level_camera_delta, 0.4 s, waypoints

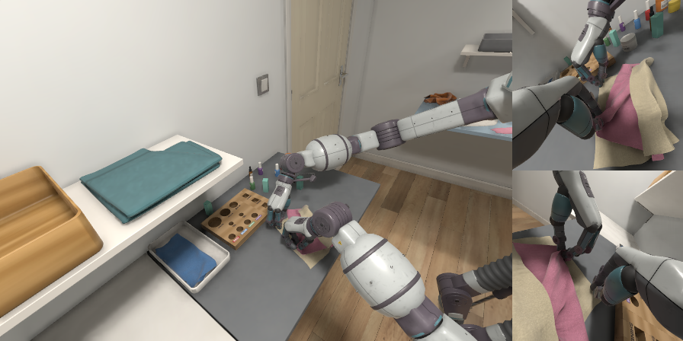R 24 734 678, -9 99 -13, -59 -16 -79, 0, tips 20 54 152, 31 64 155, 6 63 154. L 91 727 561, 0 100 0, 77 0 -64, 0, tips 22 -51 150, 30 -70 153, 6 -71 152. Base. Camera 755, -5 57 82, 100 9 0

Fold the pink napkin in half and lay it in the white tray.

R500502499t503512496i498488495m500497499 L498487500501500502500t501494498i500506498m500500500 B500500500
